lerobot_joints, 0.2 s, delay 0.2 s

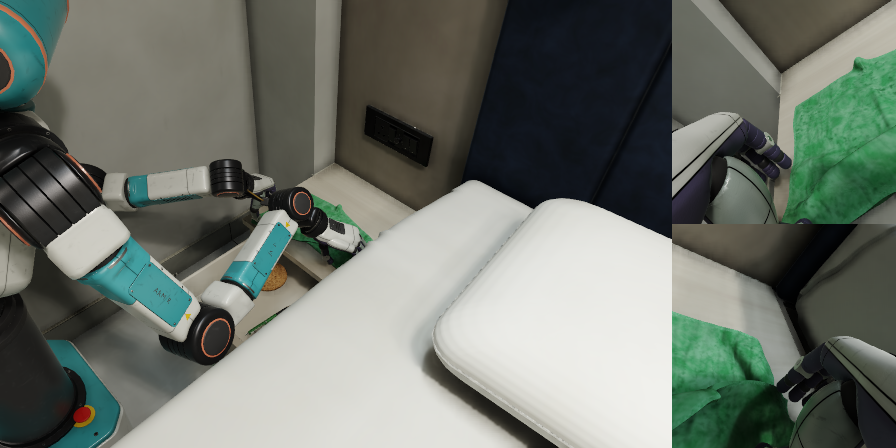R joints 40 14 -17 94 -18 -81 58, 661 -254 153, 6 -5 -100, 74 -67 8, 51, tips 15 15 122, 21 80 123, 4 80 123, -13 80 120, -28 82 106. L joints 48 4 -45 90 -20 -84 64, 641 3 153, 9 3 -100, -93 -34 -9, 50, tips 15 -15 122, 21 -80 123, 4 -80 123, -13 -81 120, -28 -82 106. Torso joints 36. Camera 28 -778 1035, 55 48 -69, 69 -73 4
{"right_j1.pos": 39.9, "right_j2.pos": 14.3, "right_j3.pos": -16.9, "right_j4.pos": 94.2, "right_j5.pos": -17.5, "right_j6.pos": -81.3, "right_j7.pos": 58.3, "right_grip.pos": 54, "right_thumb_x.pos": 15.5, "right_thumb_y.pos": 14.6, "right_thumb_z.pos": 122.0, "right_index_x.pos": 21.1, "right_index_y.pos": 80.1, "right_index_z.pos": 123.1, "right_middle_x.pos": 3.9, "right_middle_y.pos": 80.4, "right_middle_z.pos": 122.9, "right_ring_x.pos": -12.6, "right_ring_y.pos": 80.5, "right_ring_z.pos": 119.5, "right_little_x.pos": -28.0, "right_little_y.pos": 82.3, "right_little_z.pos": 106.3, "left_j1.pos": 47.6, "left_j2.pos": 3.9, "left_j3.pos": -45.3, "left_j4.pos": 89.6, "left_j5.pos": -19.7, "left_j6.pos": -84.2, "left_j7.pos": 64.4, "left_grip.pos": 54, "left_thumb_x.pos": 15.1, "left_thumb_y.pos": -15.0, "left_thumb_z.pos": 122.0, "left_index_x.pos": 21.3, "left_index_y.pos": -79.8, "left_index_z.pos": 123.1, "left_middle_x.pos": 3.9, "left_middle_y.pos": -79.9, "left_middle_z.pos": 123.1, "left_ring_x.pos": -12.8, "left_ring_y.pos": -80.8, "left_ring_z.pos": 119.9, "left_little_x.pos": -28.0, "left_little_y.pos": -81.9, "left_little_z.pos": 106.4, "t1.pos": 36.1}

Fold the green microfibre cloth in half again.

{"right_j1.pos": 44.5, "right_j2.pos": 13.9, "right_j3.pos": -16.8, "right_j4.pos": 93.6, "right_j5.pos": -14.9, "right_j6.pos": -83.7, "right_j7.pos": 53.9, "right_grip.pos": 54, "right_thumb_x.pos": 15.6, "right_thumb_y.pos": 14.8, "right_thumb_z.pos": 122.1, "right_index_x.pos": 21.1, "right_index_y.pos": 80.2, "right_index_z.pos": 123.0, "right_middle_x.pos": 3.7, "right_middle_y.pos": 80.3, "right_middle_z.pos": 123.2, "right_ring_x.pos": -12.6, "right_ring_y.pos": 80.5, "right_ring_z.pos": 119.5, "right_little_x.pos": -27.9, "right_little_y.pos": 82.5, "right_little_z.pos": 106.5, "left_j1.pos": 51.8, "left_j2.pos": 2.8, "left_j3.pos": -42.9, "left_j4.pos": 89.4, "left_j5.pos": -15.4, "left_j6.pos": -86.3, "left_j7.pos": 59.2, "left_grip.pos": 54, "left_thumb_x.pos": 15.0, "left_thumb_y.pos": -14.4, "left_thumb_z.pos": 122.2, "left_index_x.pos": 21.2, "left_index_y.pos": -80.0, "left_index_z.pos": 123.3, "left_middle_x.pos": 3.9, "left_middle_y.pos": -79.7, "left_middle_z.pos": 123.0, "left_ring_x.pos": -12.7, "left_ring_y.pos": -81.1, "left_ring_z.pos": 119.9, "left_little_x.pos": -27.9, "left_little_y.pos": -82.3, "left_little_z.pos": 106.2, "t1.pos": 36.2}
